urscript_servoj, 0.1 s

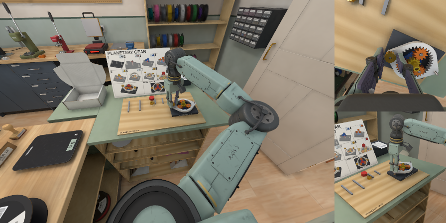R joints 69 98 -76 97 -80 103 -167, 706 -177 74, 0 0 -100, 29 -96 0, 30. Torso joints 618. Camera 235 -20 491, 69 -18 -70, -25 -97 0
servoj([1.2061, 1.7085, -1.3278, 1.6877, -1.3994, 1.7931, -2.9174])
rq_move(192)
set_torso([0.618])

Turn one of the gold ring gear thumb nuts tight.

servoj([1.2064, 1.7085, -1.3278, 1.6879, -1.3993, 1.7931, -2.9156])
rq_move(210)
